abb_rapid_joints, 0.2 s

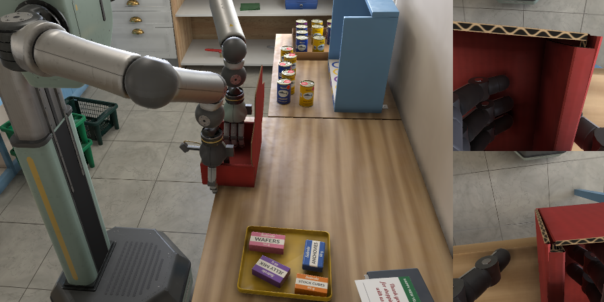R joints 88 27 -118 105 -61 -9 78, 453 -123 824, 1 2 -100, 4 100 2, 59, tips 0 -28 145, 23 48 147, 0 48 147, -23 48 147. L joints 91 21 -123 97 -56 -3 73, 487 105 818, 0 -3 -100, 3 100 -3, 34, tips 0 29 145, 23 -28 145, 0 -23 145, -23 -23 145. Torso joints 781. Base. Camera 646 -1095 1642, -13 80 -58, 99 12 -5
T_ROB_R: MoveAbsJ [87.9,27.1,-118.3,104.8,-60.7,-9.3,78.0], vmax, fine, tool0;
T_ROB_R: g_MoveTo 58.9;
T_ROB_R: Set_thumb [0.0,-28.2,144.9];
T_ROB_R: Set_index [23.0,48.4,147.3];
T_ROB_R: Set_middle [0.0,48.4,147.2];
T_ROB_R: Set_ring [-23.0,47.8,146.5];
T_ROB_L: MoveAbsJ [90.6,21.1,-123.1,96.7,-55.7,-2.6,72.7], vmax, fine, tool0;
T_ROB_L: g_MoveTo 34.1;
T_ROB_L: Set_thumb [0.0,28.9,144.6];
T_ROB_L: Set_index [23.0,-27.9,145.1];
T_ROB_L: Set_middle [0.0,-23.0,144.9];
T_ROB_L: Set_ring [-23.0,-22.7,144.9];
Set_torso [781.5];
Set_base [0.0,0.0,0.0];

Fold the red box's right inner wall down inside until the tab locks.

T_ROB_R: MoveAbsJ [89.0,26.9,-117.5,105.7,-62.2,-8.5,78.9], vmax, fine, tool0;
T_ROB_R: g_MoveTo 50.4;
T_ROB_R: Set_thumb [0.0,-28.0,144.3];
T_ROB_R: Set_index [23.0,39.7,146.8];
T_ROB_R: Set_middle [0.0,38.6,146.7];
T_ROB_R: Set_ring [-23.0,38.6,146.5];
T_ROB_L: MoveAbsJ [89.9,20.2,-123.6,95.6,-56.0,-2.9,72.9], vmax, fine, tool0;
T_ROB_L: g_MoveTo 30.8;
T_ROB_L: Set_thumb [0.0,24.6,143.7];
T_ROB_L: Set_index [23.0,-28.3,146.1];
T_ROB_L: Set_middle [0.0,-24.4,146.0];
T_ROB_L: Set_ring [-23.0,-24.0,145.9];
Set_base [0.1,-0.1,0.0];
